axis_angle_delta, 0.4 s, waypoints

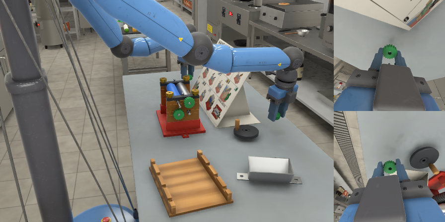R 677 -268 66, 3 19 -98, -99 -15 -6, 36. L 589 288 58, 4 16 -99, -94 -32 -9, 36. Base. Camera -78 -1125 600, 33 84 -42, 92 -38 -4

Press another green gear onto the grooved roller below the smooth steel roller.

right position: -6.8 -2.4 3.6; rotation: 0.90 -0.34 0.26 28.8; gripper: 0.0
left position: -6.3 -2.5 3.0; rotation: 0.95 -0.26 0.15 18.1; gripper: 0.0
base: 0.0 0.0 0.0
